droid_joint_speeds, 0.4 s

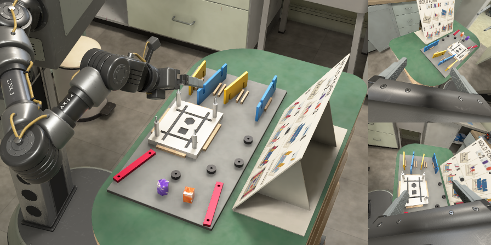R joints 68 59 -52 136 -61 -6 -111, 470 -176 256, 39 68 -62, 90 -14 42, 110. L joints 50 74 -25 111 -67 21 -107, 510 370 295, 43 -68 -59, -85 -53 0, 110. Torso joints 807. Base. Camera 821 -1314 1246, -21 70 -68, 96 28 -1

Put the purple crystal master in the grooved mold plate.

[0.23, -0.12, -0.30, -0.02, -0.06, 0.00, 0.63, 0.00, 0.01, 0.00, 0.00, 0.00, 0.00, 0.00, 0.01, 0.00, -0.002, 0.000, 0.000, 0.000]
